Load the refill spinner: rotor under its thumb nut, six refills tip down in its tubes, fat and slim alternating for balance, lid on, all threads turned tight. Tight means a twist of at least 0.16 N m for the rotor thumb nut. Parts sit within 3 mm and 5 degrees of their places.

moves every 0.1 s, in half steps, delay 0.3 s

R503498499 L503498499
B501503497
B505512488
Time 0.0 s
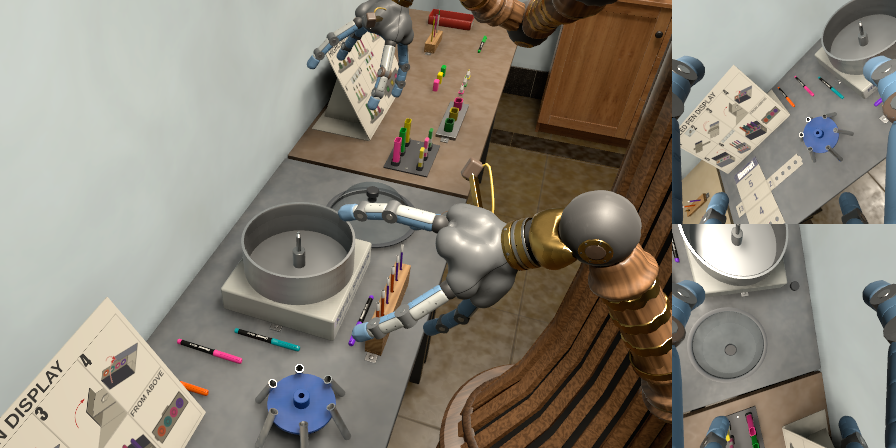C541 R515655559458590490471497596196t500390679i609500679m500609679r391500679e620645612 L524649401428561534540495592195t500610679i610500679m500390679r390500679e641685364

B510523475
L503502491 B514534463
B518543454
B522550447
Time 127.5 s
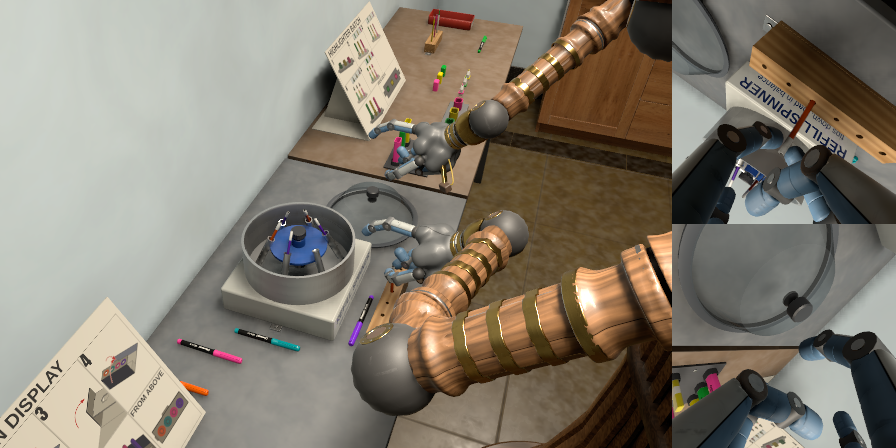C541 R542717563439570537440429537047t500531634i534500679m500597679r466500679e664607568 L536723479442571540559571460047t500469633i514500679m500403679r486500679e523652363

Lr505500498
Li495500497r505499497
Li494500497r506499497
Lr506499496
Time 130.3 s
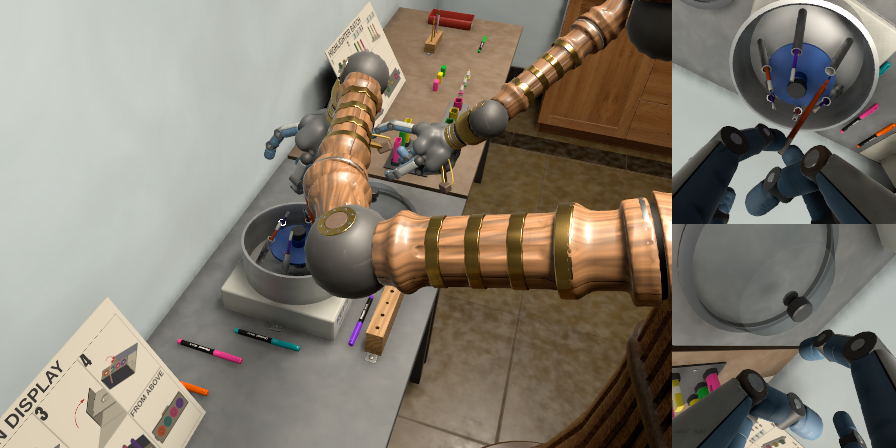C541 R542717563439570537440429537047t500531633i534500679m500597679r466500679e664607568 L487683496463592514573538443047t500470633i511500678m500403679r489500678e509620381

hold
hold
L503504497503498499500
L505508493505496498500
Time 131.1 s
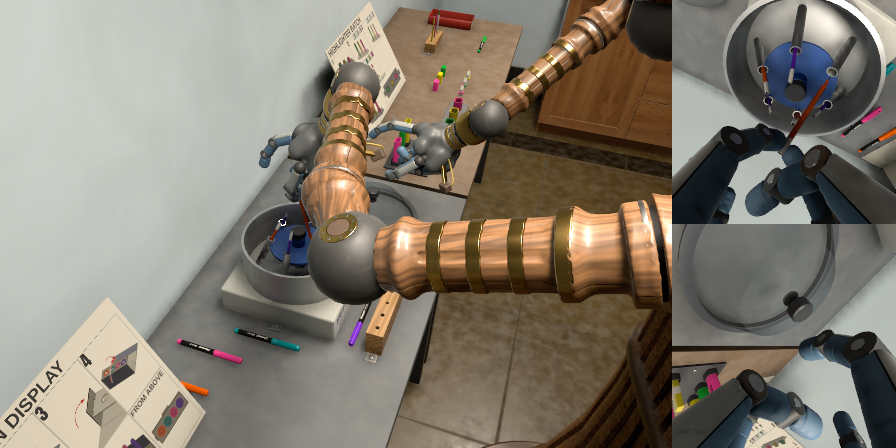C541 R542717563439570537440429537047t500531634i534500679m500597679r466500679e664607568 L486687495464592515573538444047t500469633i511500678m500403679r489500678e509623379

L515540482e507520492
L517550481e508522490
L517550481e510526491
L515542480e510526491
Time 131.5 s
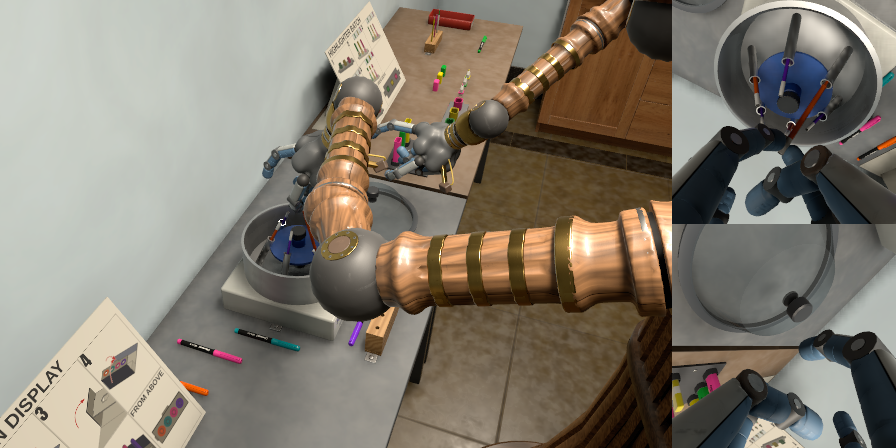C541 R542717563439570537440429537047t500531633i534500679m500597679r466500679e664607568 L488693493465592516574538444047t500470633i511500678m500403679r489500678e510627377

L510528484e506516494
L508518490
hold
L503500497
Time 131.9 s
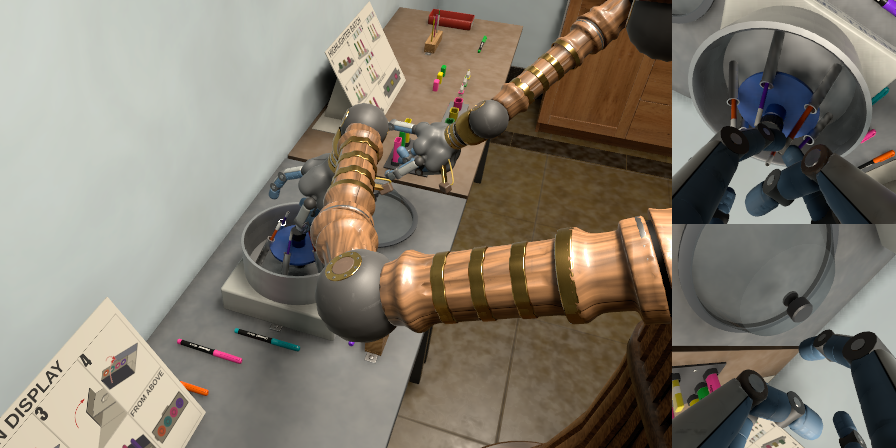C541 R542717563439570537440429537047t500531633i534500679m500597679r466500679e664607568 L491704489465592516574538444047t500469633i511500678m500403679r489500678e512632373

hold
hold
Li503500500r497500500
hold
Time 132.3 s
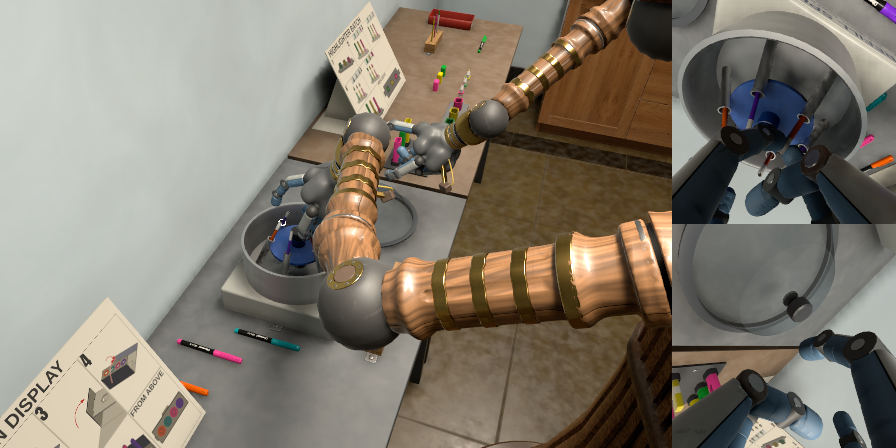C541 R542717563439570537440429537047t500531634i534500679m500597679r466500679e664607568 L492706488465592516574538444047t500469633i511500678m500403679r489500678e513634372

hold
Li503500500r497500500
Li503500500r497500500
Li503500501r497500501
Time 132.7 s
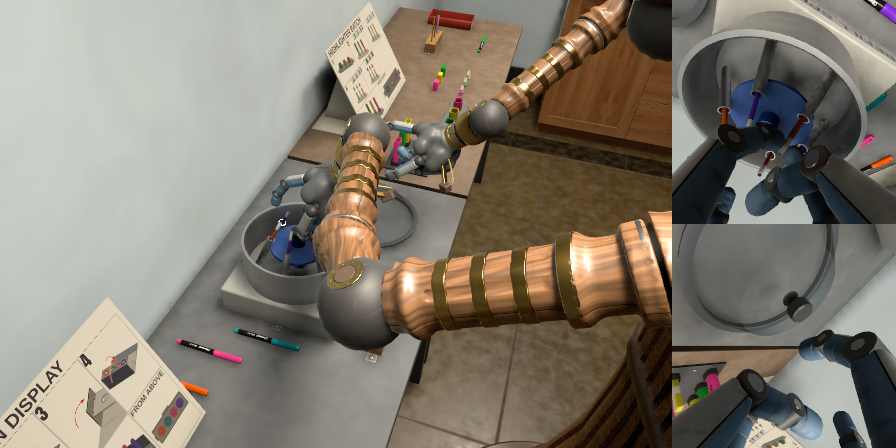C541 R542717563439570537440429537047t500531633i534500679m500597679r466500679e664607568 L492706488465592516574538444047t500470633i513500678m500403679r487500678e513634372

hold
hold
hold
R498500493e483498507 L500486500
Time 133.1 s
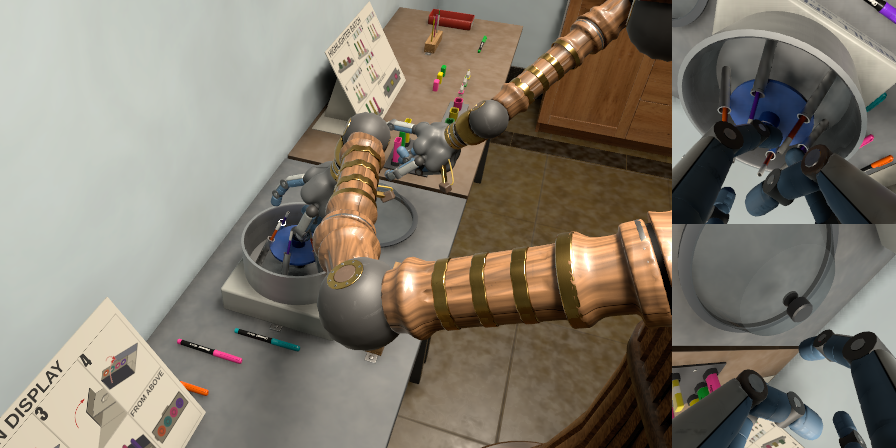C541 R542717563439570537440429537047t500531633i534500679m500597679r466500679e664607568 L492706488465592516574538444047t500470633i516500678m500403679r484500678e513634372

R493504489e473496512 L499472502
R490506486e464498513 L498460499
R490510482e464504511 L498456489502498501500
R485514476 L497464461505498504500
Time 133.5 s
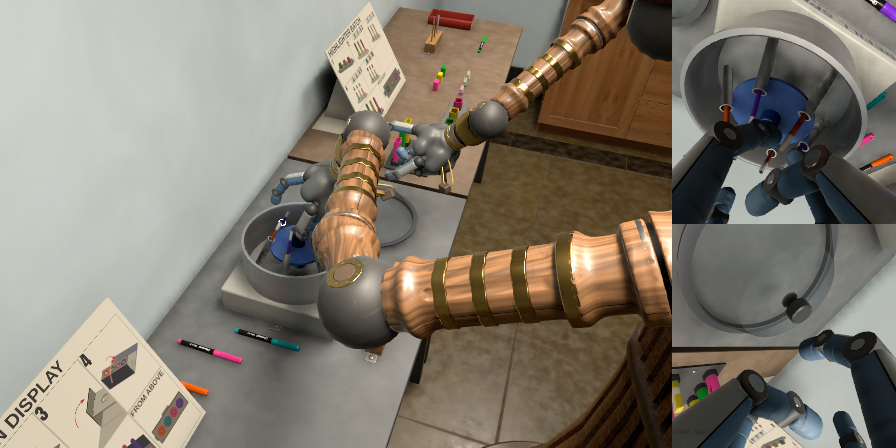C541 R542718562439570537440429537047t500531634i534500679m500597679r466500679e663607569 L491704489465592516574538444047t500469633i517500679m500403679r483500679e512633373

R480516474 L497478431506498506500
R477518475 L497486406506496506500e490512408
R479518480 L496486395508496507500e495510394
R482522485 L495486392508496507500e503514389
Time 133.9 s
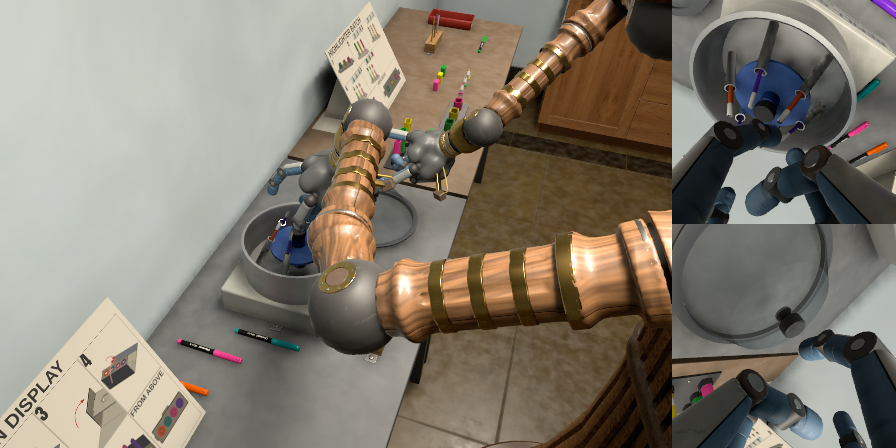C541 R538721559439571537440429537047t500531633i534500679m500597679r466500679e657608570 L490697484463591518573541446047t500470633i517500679m500403679r483500679e510631368

R484522492500498500500 L495490392508496507500e509514389
R486524497 L495492392506496508500e514510386
R488522504 L495492392506496508500e523508387
R488520504 L496496391508496507500e532506384
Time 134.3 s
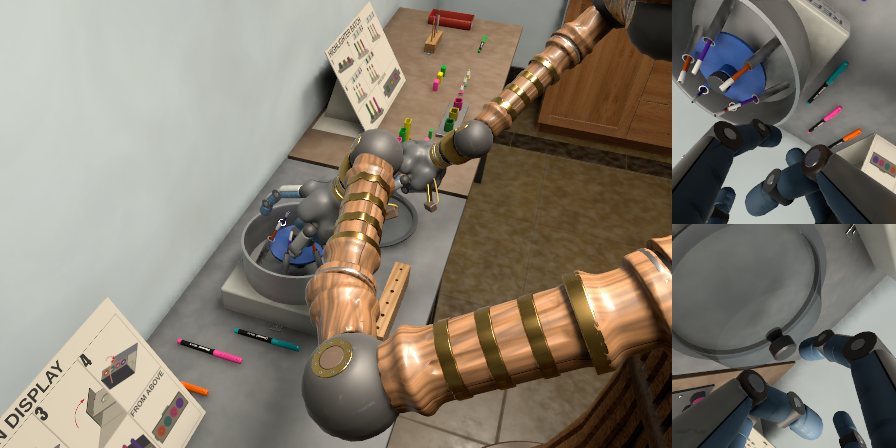C541 R533726555439570537440429537047t500531633i534500679m500597679r466500679e651615570 L489694461457587523572549451047t500470633i517500679m500403679r483500679e509634344

R490518503 L494500390508496507500e539504382
R493514502 L494500390508496507500e545500384
R497510503 L495502392508496507500e552498389
L497504399506498506500e555496396
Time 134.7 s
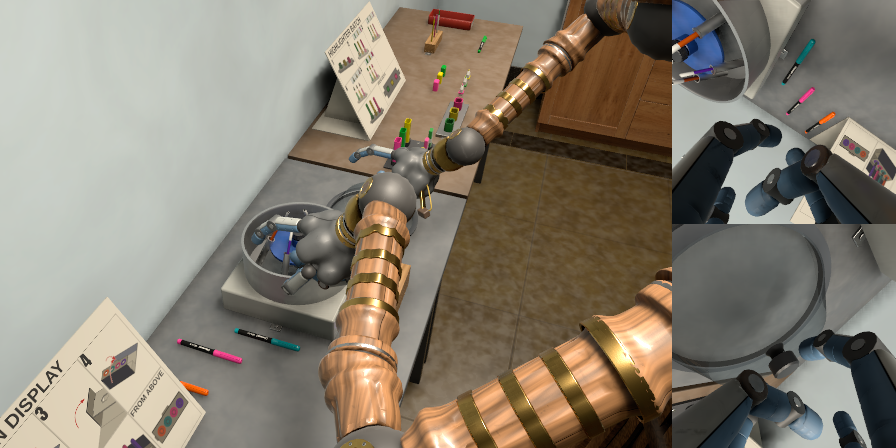C541 R530731556439570536440429536047t500531634i534500679m500597679r466500679e648619569 L487692438451583527570556456047t500469633i517500679m500403679r483500679e515636318

L498504410506498506500e556494412
L497502435504498506500e543494437
L499502460e525494464
R501500498 L500502481500498500500e509496486
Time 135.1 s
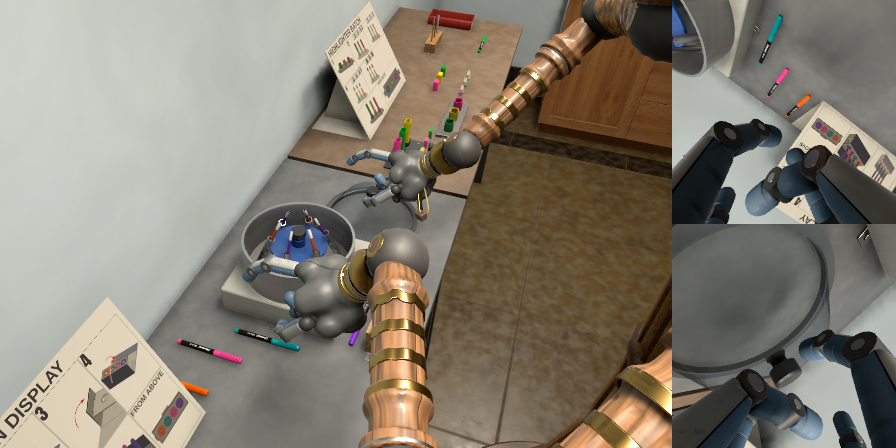C541 R529733556439570536440429536047t500531633i534500679m500597679r466500679e647621569 L486693416446578531568562461047t500470633i517500679m500403679r483500679e527636292

hold
hold
hold
Ri493500500r507500500 L501498496
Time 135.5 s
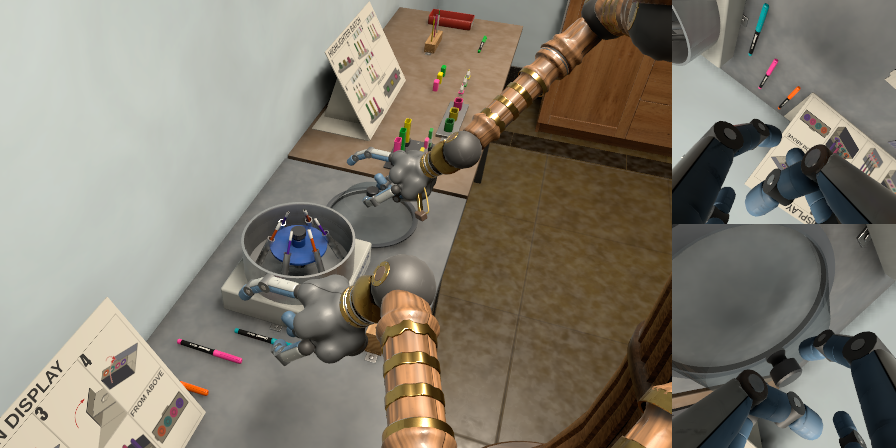C541 R529733556439571536440429536047t500531633i534500679m500597679r466500679e647621569 L486693408444577532567564463047t500470633i517500679m500403679r483500679e534635282

hold
Ri493500500r507500500
Ri493500500r507500500
Ri493500500r507500500
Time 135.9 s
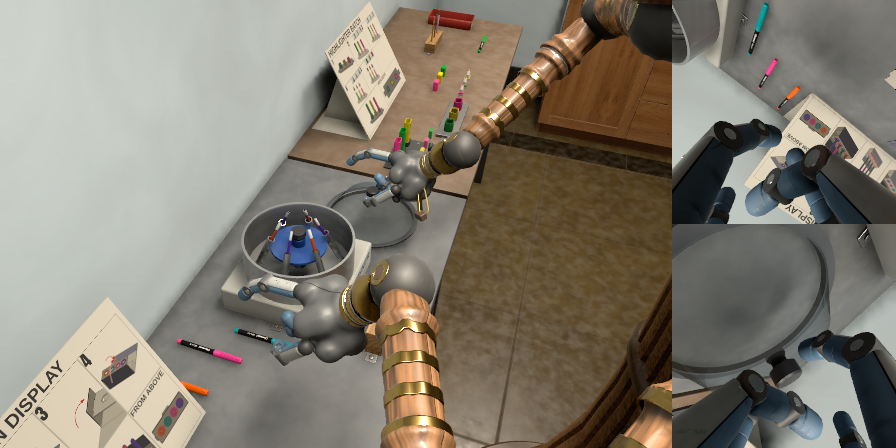C541 R529733556439571536440429536047t500531634i532500679m500597679r468500679e647621569 L485693408444577531567564463047t500469633i517500679m500403679r483500679e534635282

Ri493500500r507500500
Ri493500500r507499500
Ri493500500r507499500
hold
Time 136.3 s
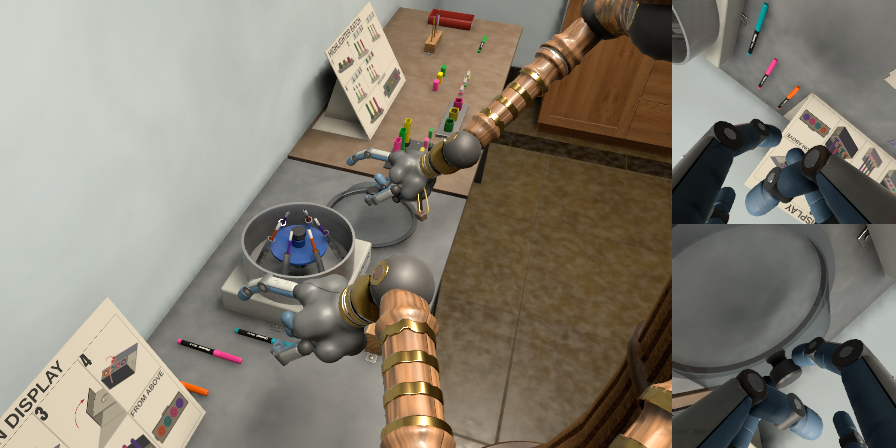C541 R529733556439571536440429536047t500531633i524500680m500597679r476500679e647621569 L485693408444577531567564463047t500470633i517500679m500403679r483500679e534635282

Ri493501499r507498499
Ri493500499r507498499
Ri492500499r507497499
Ri491499498r508496499
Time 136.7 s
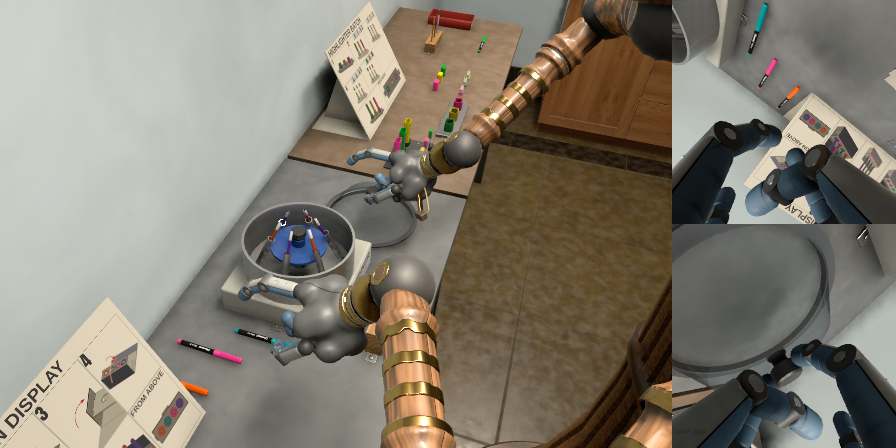C541 R529733556439570536440429536047t500531633i523500682m500597679r477501682e647621569 L485693408444577531567564463047t500470633i517500679m500403679r483500679e534635282

hold
hold
R501494498
R501486498
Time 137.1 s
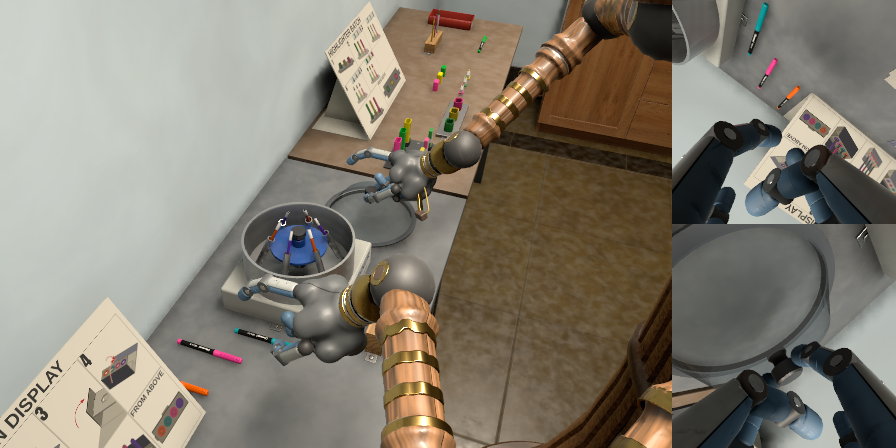C541 R529733556439570536440429536047t500531634i523501684m500597679r477501684e647621569 L485693408444577531567564463047t500469633i517500679m500403679r483500679e533635283

R501470498
R503450499500498500500e492456516
R503432499501496498500
R501418498499494497500
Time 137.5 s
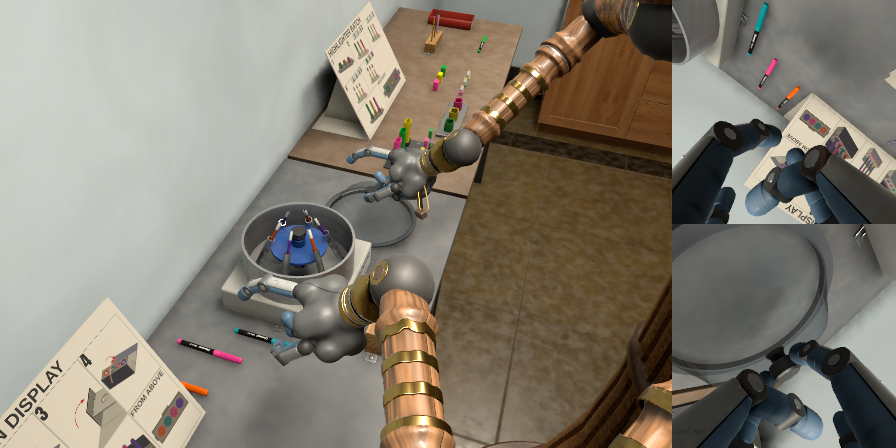C541 R529731556439571536439429536047t500531633i523498684m500597679r477497685e647620569 L485694409444577531567564463047t500470633i517500679m500403679r483500679e534635283

R501404498498494499500e500412519
R501398498500492500500e498404516
R499394496500492500500e493394514
R495396490500492500500
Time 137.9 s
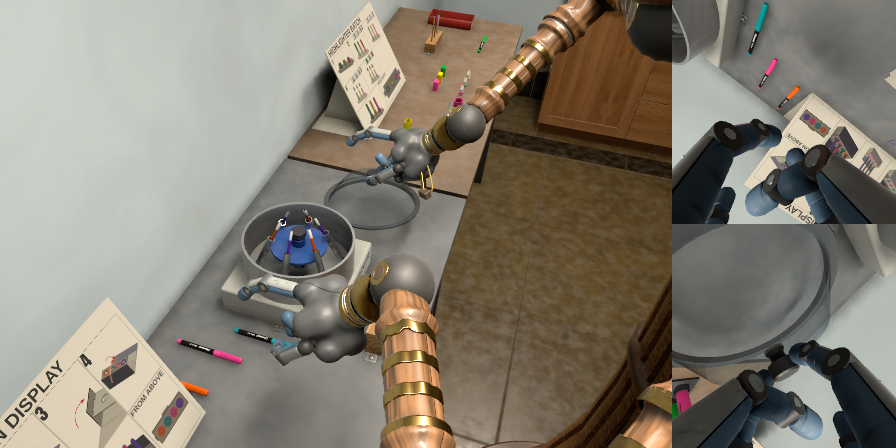C541 R529716557439572534437430535047t500531633i523499684m500597679r477495685e647607573 L485693408444577531567564463047t500470633i517500679m500403679r483500679e534635282

R486398480500490500500
R476406466500490500500e465406505
R466422452501490498500e444428504
R456440438501490498500e433456504
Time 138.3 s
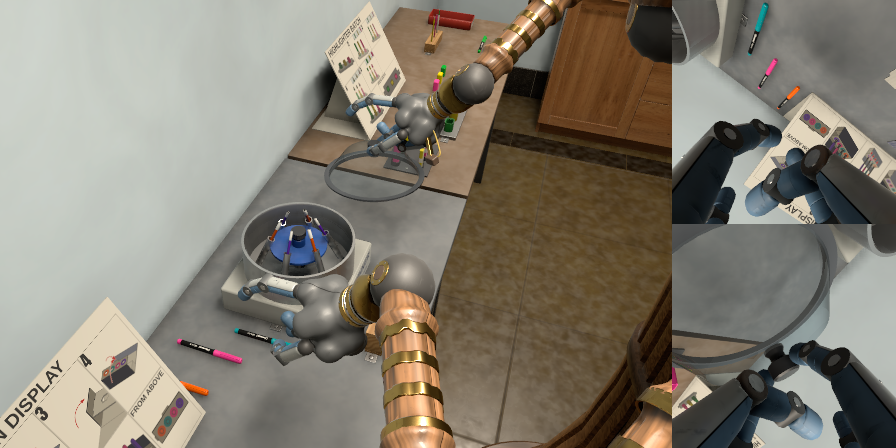C541 R528694555437572530435431531047t500531634i523499684m500597679r477495685e646585576 L485693408444577531567564463047t500469633i517500679m500403679r483500679e533636282

R447460426498490499500e418482503
R443472421498492499500e409494506
R442486416500492500500e399514503
R442494416500492500500e395524497
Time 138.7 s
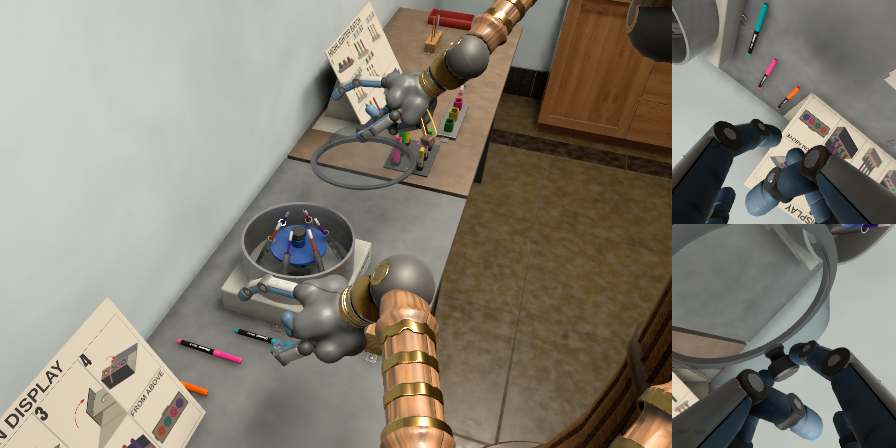C541 R520678544436573525432432526047t500531633i523499684m500597679r477495685e636569577 L485694408444577531567564463047t500470633i517500679m500403679r483500679e533636282

R441498416500492500500e393528492
R441496414500492500500e394524488
R443496414500492500500e395526480
R442498416500492500500e398520477
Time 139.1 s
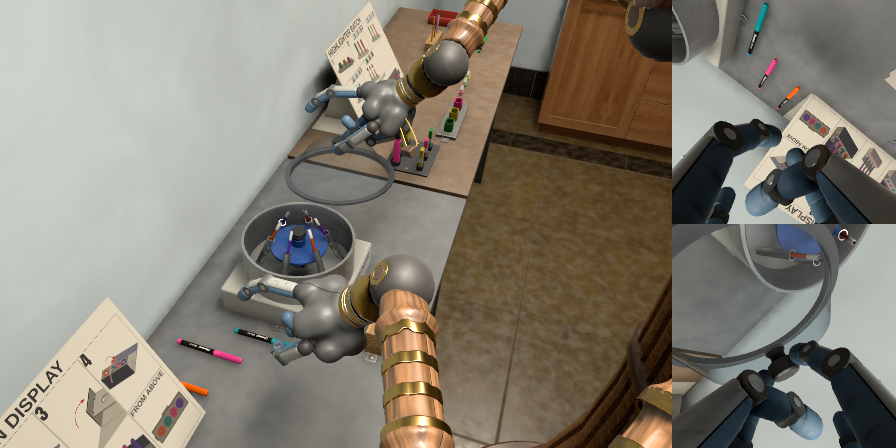C541 R506676526436574521430432523047t500531633i523499684m500597679r477495685e615571577 L485693408444577531567564463047t500470633i517500679m500403679r483500679e533635282

R448506425500492500500e407524474
R455514434500492500500e422528475
R467524448
R478532460500496500500
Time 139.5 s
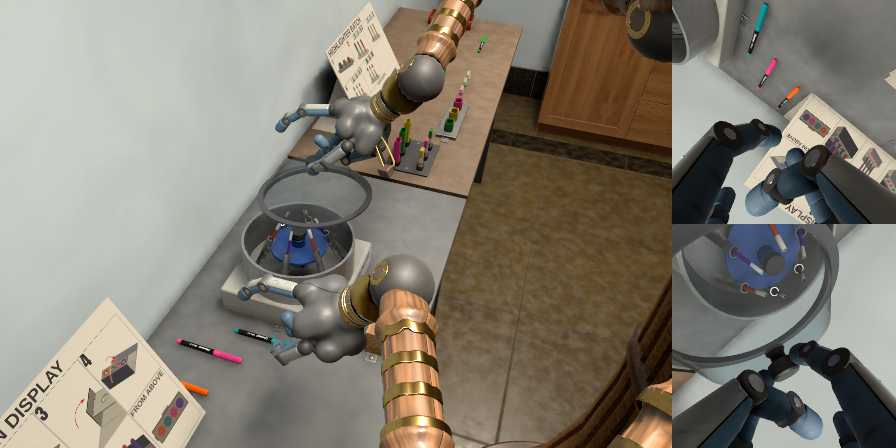C541 R493677508435574517428433518047t500531634i523499684m500597679r477495685e593576573 L485694408444577531567564463047t500469633i517500679m500403679r483500679e533635282

R488538475
R493538485e480536491
R498528493e487524493
R501516496e494512498
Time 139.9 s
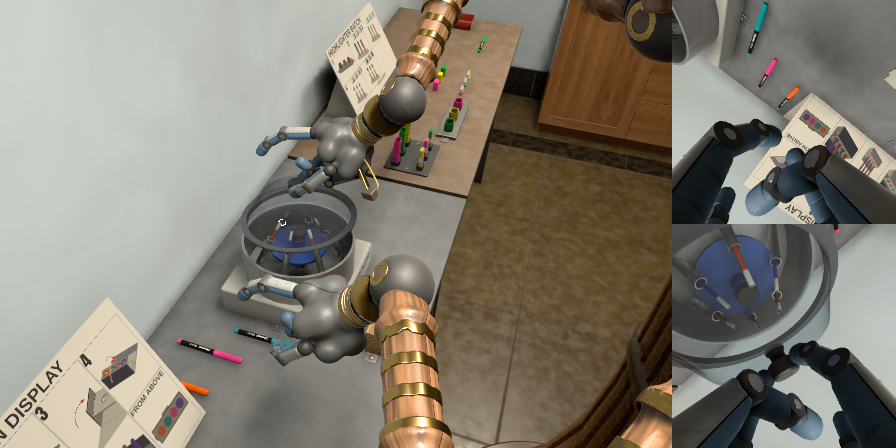C541 R486684497435574514427433516047t500531633i523499684m500597679r477495685e579584569 L485694408444577531567564463047t500470633i517500679m500403679r483500679e534635282

R503506497
hold
hold
hold
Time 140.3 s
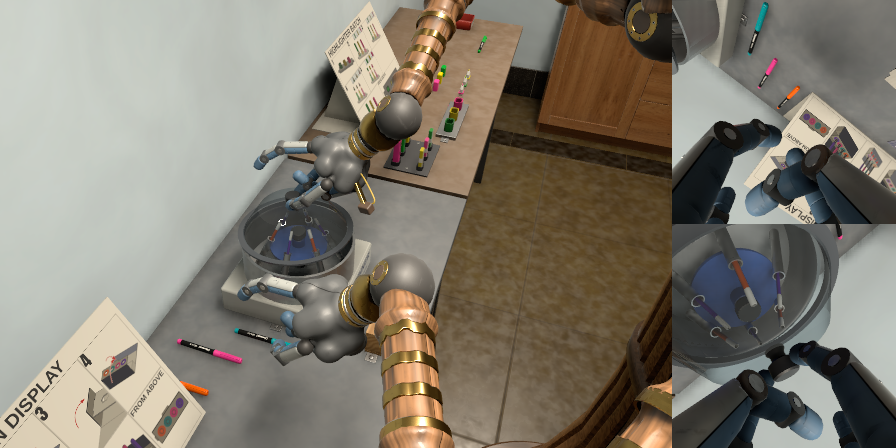C541 R485690496435574514427433516047t500531633i523499684m500597679r477495685e576590567 L485693408444577531567564463047t500470633i517500679m500403679r483500679e534635282

R503500499504500501500
R501502496508500501500
R502502494509498499500
R504504495509498499500
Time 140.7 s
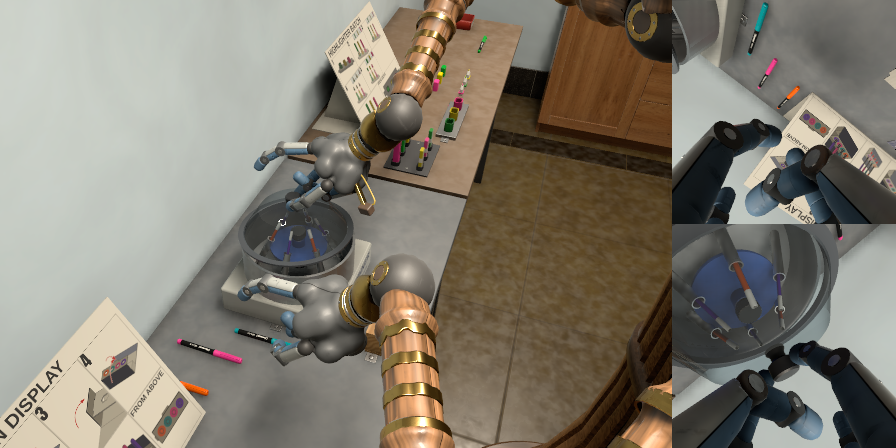C541 R485690496435574515427433516047t500531634i523499684m500597679r477495685e576590567 L485693408444577531567564463047t500469633i517500679m500403679r483500679e534635282

R503508497506500500500
R503510499
R503512499
R503512499
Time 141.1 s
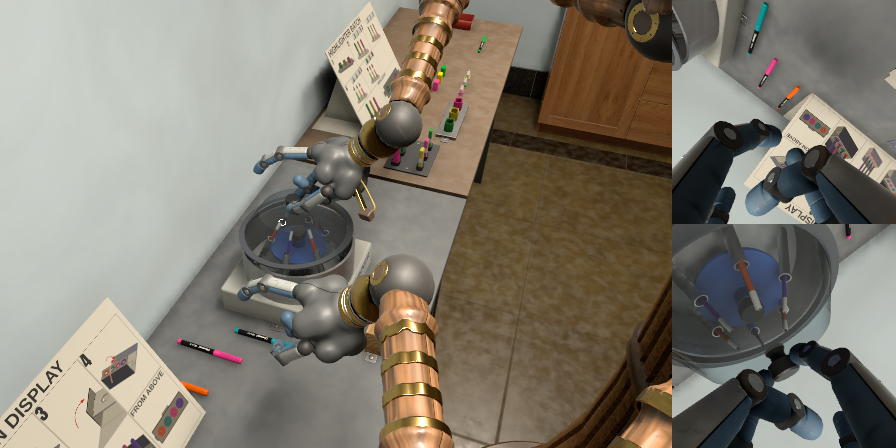C541 R485692496435574518427433510047t500531633i523499684m500597679r477495685e573591565 L485694408444577531567564463047t500470633i517500679m500403679r483500679e534635282

R503510499502500505500
R502512501504500508500e501522498
R502514501501502509500e499524496
R502512501501502509500e503526497
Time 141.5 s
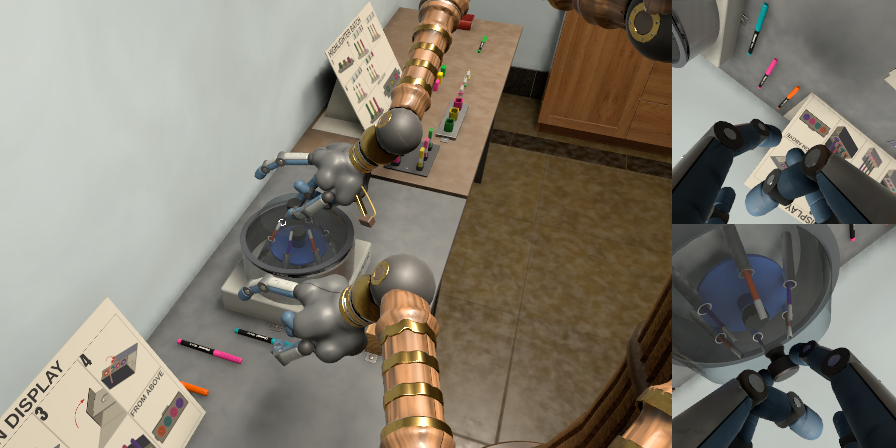C541 R485694496434573519427432510047t500531633i522499684m500597679r477494685e572594565 L486693408444577531567564463047t500470633i517500679m500403679r483500679e534635282

R502510501502500507500e503518499
Re499510497
Ri492500497r508501497
R497504501i492499497r508500497
